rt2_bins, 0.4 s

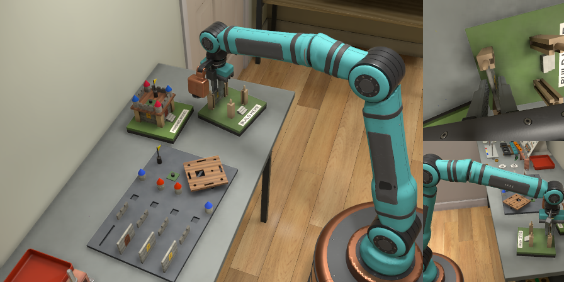R 681 -370 78, 0 0 -100, -88 48 0, 17. Camera 491 995 1214, 11 -69 -71, -99 -12 -4

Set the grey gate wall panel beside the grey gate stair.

0 129 131 155 128 128 128 217
